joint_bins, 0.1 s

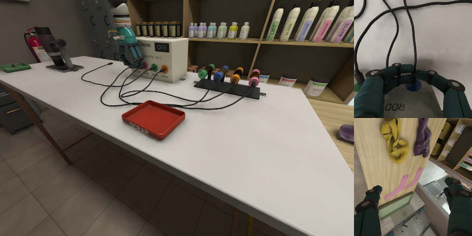R joints 1 125 22 132 -104 58 -139, 451 -339 281, 70 -15 -70, 66 49 56, 126, tips 0 -75 146, 12 74 147, -12 74 147. L joints 82 87 -94 65 110 -67 -87, 466 605 50, 5 3 -100, -21 98 2, 3, tips 0 12 130, 12 -6 130, -12 -8 131. Torso joints 475. Base. Head 43 35. Camera 171 60 194, 60 56 -58, 68 -73 0

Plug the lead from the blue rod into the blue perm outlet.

128 129 128 128 128 128 128 255 128 128 128 128 128 128 128 128 128 128 125 129 123 129 127 126 0 128 128 128 128 128 128 128 128 128 128 128 128 128 128 128
